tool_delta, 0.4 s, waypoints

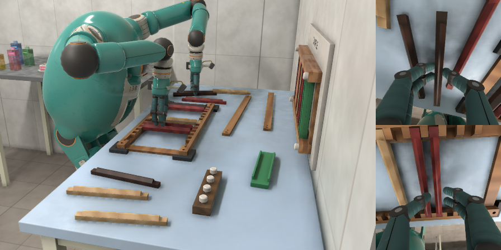R -85 407 1127, -3 100 -2, -24 -2 -97, 24, tips 0 -23 147, 12 17 147, -12 18 147. L 37 424 1552, 0 100 1, 4 1 -100, 11, tips 0 15 145, 12 -13 146, -12 -13 146. Base. Camera 458, 0 35 94, 100 -1 0

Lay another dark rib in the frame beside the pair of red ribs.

R502571484501500503496t500504499i500500500m500500500 L484561465499501506489t500490497i500507497m500507498 B500500500
